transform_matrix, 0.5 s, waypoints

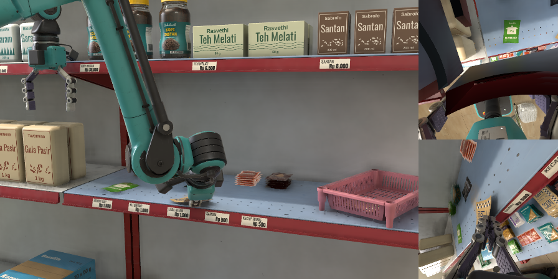R 555 -467 641, 70 41 -58, -50 -29 -81, 1. L 539 -72 843, 0 0 -100, 0 -100 0, 116. Camera -349 -863 935, 92 36 -15, 37 -93 -1
right matrix: 0.501 -0.504 0.704 0.555 -0.866 -0.293 0.406 -0.467 0.002 -0.813 -0.582 0.641; gripper: 0.001
left matrix: 1.000 0.000 -0.002 0.539 0.000 -1.000 0.002 -0.072 -0.002 -0.002 -1.000 0.843; gripper: 0.116

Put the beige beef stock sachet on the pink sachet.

right matrix: 0.468 -0.513 0.719 0.600 -0.884 -0.279 0.376 -0.450 0.007 -0.812 -0.584 0.710; gripper: 0.000
